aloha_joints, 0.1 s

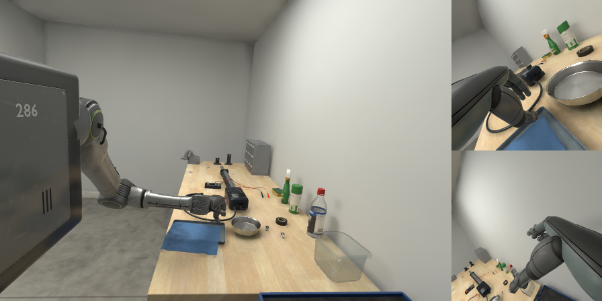R joints 85 30 79 75 -81 52, 719 -54 813, -8 88 -47, 93 23 29, 114, tips 18 -13 147, 25 124 148, 5 125 149, -15 125 145, -33 123 122. L joints -8 47 97 -20 -67 84, 484 767 65, 22 45 -87, -38 -78 -50, 39, tips 19 -25 149, 25 -82 149, 5 -81 149, -15 -82 145, -32 -84 130. Torso joints 913. Camera 372 -270 575, 11 98 -17, 99 -9 8
[-0.139, 0.815, 1.686, -0.352, -1.171, 1.460, 0.34, 0.019, -0.025, 0.149, 0.025, -0.082, 0.149, 0.005, -0.081, 0.149, -0.015, -0.082, 0.145, -0.032, -0.084, 0.130, 1.476, 0.524, 1.383, 1.304, -1.407, 0.902, 1.00, 0.018, -0.013, 0.147, 0.025, 0.124, 0.148, 0.005, 0.125, 0.149, -0.015, 0.125, 0.145, -0.033, 0.123, 0.122, 0.913]

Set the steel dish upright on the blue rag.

[-0.111, 0.800, 1.754, -0.354, -1.225, 1.405, 0.30, 0.018, -0.030, 0.148, 0.025, -0.082, 0.149, 0.005, -0.082, 0.150, -0.015, -0.082, 0.144, -0.032, -0.084, 0.130, 1.476, 0.523, 1.380, 1.304, -1.406, 0.900, 1.00, 0.018, -0.013, 0.147, 0.025, 0.124, 0.148, 0.005, 0.125, 0.149, -0.015, 0.125, 0.145, -0.033, 0.123, 0.122, 0.913]
